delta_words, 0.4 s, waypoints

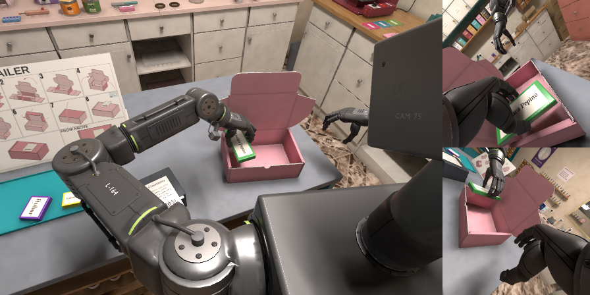R 377 531 545, -13 98 11, -76 -17 63, 58, tips 13 4 105, 17 74 105, 4 74 105, -11 75 103, -23 76 92. L 88 564 527, 12 99 4, -94 12 -31, 50, tips 12 -8 105, 17 -70 105, 3 -71 105, -10 -70 102, -23 -66 92. Base. Camera 685, 4 75 66, 100 -5 0

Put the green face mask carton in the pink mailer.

R right 0 tipaway 0 close 1t500500500i501500500m500500500r500500500l500501500 L right 122 up 1 away 25 tipnear 2 cw 9 tipleft 7 close 15t502484498i500509499m500505499r499502501l500500500 B500500500
